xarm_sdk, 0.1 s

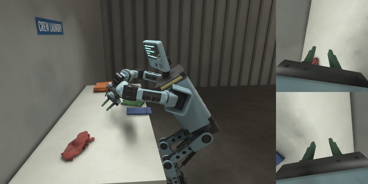R 652 -75 953, 51 1 -86, 86 1 51, 45. L 617 150 942, 71 25 -66, -62 -22 -75, 41. Base. Camera 182 1488 1489, 12 -95 -29, -99 -12 -2
right.set_servo_cartesian([651.8, -75.0, 953.5, 149.2, -0.1, 90.6])
right.set_gripper_position(349)
left.set_servo_cartesian([617.1, 149.7, 942.0, -131.4, -0.2, -70.5])
left.set_gripper_position(320)
base.move(0.0, 0.0, 0.0)

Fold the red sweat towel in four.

right.set_servo_cartesian([651.5, -74.4, 953.7, 149.2, -0.1, 90.6])
left.set_servo_cartesian([616.9, 150.3, 942.0, -131.4, -0.3, -70.5])
base.move(4.2, 27.4, 0.9)
